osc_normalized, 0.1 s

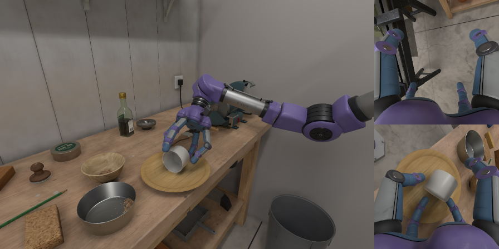R 681 -367 62, 24 61 -75, 93 -36 0, 86, tips 0 -52 179, 99 0 181, 0 53 179, -47 0 178. L 467 413 332, 41 15 -90, 15 -98 -9, 195, tips 0 110 179, 110 0 179, 0 -110 179, -110 0 179. Camera 565 177 402, 16 -91 -38, -98 -18 1

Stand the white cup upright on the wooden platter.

[0.000, 0.000, 0.000, 0.000, 0.000, 0.000, 0.13, 0.000, 0.000, 0.000, -0.036, 0.000, 0.006, 0.000, 0.000, 0.000, 0.000, 0.000, 0.000, 0.000, 0.000, 0.000, 0.000, 0.000, 0.000, -1.00, 0.000, 0.000, 0.000, 0.000, 0.000, 0.000, 0.000, 0.000, 0.000, 0.000, 0.000, 0.000]
